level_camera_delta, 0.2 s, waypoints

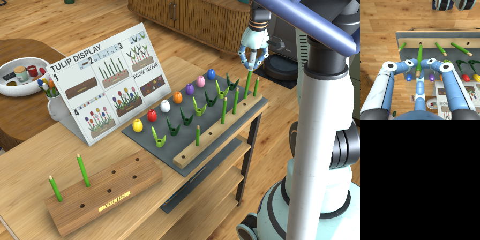R 250 631 959, 1 100 1, -95 1 -31, 6, tips 0 -13 144, 8 5 143, -9 6 143. Base. Camera 833, 0 68 73, 100 0 0

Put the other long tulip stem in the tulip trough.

R499448500500500500494t500511495i487493492m513492492 B500500500
